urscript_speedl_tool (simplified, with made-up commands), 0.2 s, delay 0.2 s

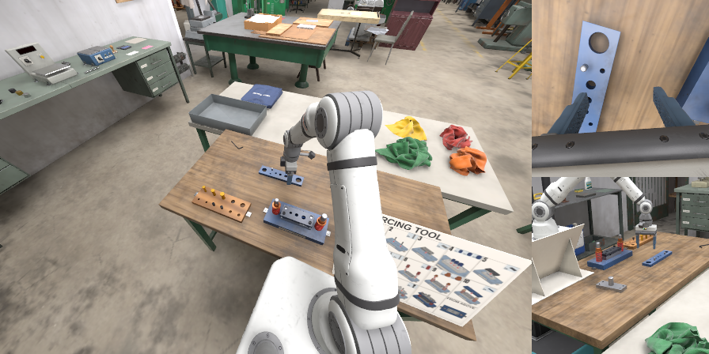R 111 679 547, 1 100 -2, -2 -2 -100, 82. Base. Camera 766, 0 79 62, 100 0 0

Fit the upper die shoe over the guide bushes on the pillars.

speedl(in_tool([-0.063, -0.075, 0.082, 0.02, 0.00, 0.56]), a=5)
rq_move(65)
set_base([0.000, 0.000, 0.00])
